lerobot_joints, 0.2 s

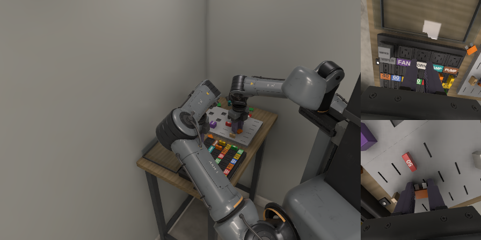R joints 106 5 -125 52 -73 33 -54, 636 -122 33, 0 0 -100, 20 -98 0, 28. L joints 123 15 -125 81 -70 35 4, 562 129 117, 0 0 -100, 51 -86 0, 19. Torso joints 381. Base. Camera -190 503 948, 72 -28 -64, -42 -91 -7
{"right_j1.pos": 106.1, "right_j2.pos": 4.5, "right_j3.pos": -124.6, "right_j4.pos": 52.4, "right_j5.pos": -72.8, "right_j6.pos": 33.0, "right_j7.pos": -53.9, "right_grip.pos": 30, "left_j1.pos": 123.1, "left_j2.pos": 14.8, "left_j3.pos": -124.7, "left_j4.pos": 81.4, "left_j5.pos": -70.2, "left_j6.pos": 35.3, "left_j7.pos": 3.9, "left_grip.pos": 20, "t1.pos": 381.4, "forward.pos": 0.0, "left.pos": 0.0, "turn_left.pos": 0.0}

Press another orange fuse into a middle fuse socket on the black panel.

{"right_j1.pos": 106.3, "right_j2.pos": 4.5, "right_j3.pos": -124.6, "right_j4.pos": 52.4, "right_j5.pos": -73.0, "right_j6.pos": 33.2, "right_j7.pos": -54.0, "right_grip.pos": 26, "left_j1.pos": 122.9, "left_j2.pos": 15.3, "left_j3.pos": -124.2, "left_j4.pos": 81.8, "left_j5.pos": -69.6, "left_j6.pos": 35.0, "left_j7.pos": 4.0, "left_grip.pos": 20, "t1.pos": 381.5, "forward.pos": 0.1, "left.pos": -0.1, "turn_left.pos": 0.0}
